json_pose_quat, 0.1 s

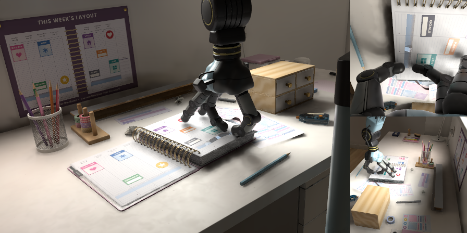R 316 -234 31, 1 -1 -100, 99 -16 1, 16, tips 0 -21 158, 30 125 157, 0 18 160, -30 125 157. Base. Camera -101 385 361, 65 -68 -36, -74 -66 -9
{"arm": {"position": [0.316, -0.234, 0.031], "rotation": [0.007, 0.760, 0.650, 0.001], "gripper": 0.016, "thumb": [0.000, -0.021, 0.158], "index": [0.030, 0.125, 0.157], "middle": [0.000, 0.018, 0.160], "ring": [-0.030, 0.125, 0.157]}, "base": [0.000, 0.000, 0.000]}

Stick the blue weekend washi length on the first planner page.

{"arm": {"position": [0.317, -0.234, 0.029], "rotation": [0.008, 0.760, 0.650, 0.002], "gripper": 0.015, "thumb": [0.000, -0.020, 0.158], "middle": [0.000, 0.019, 0.160], "ring": [-0.030, 0.126, 0.156]}}
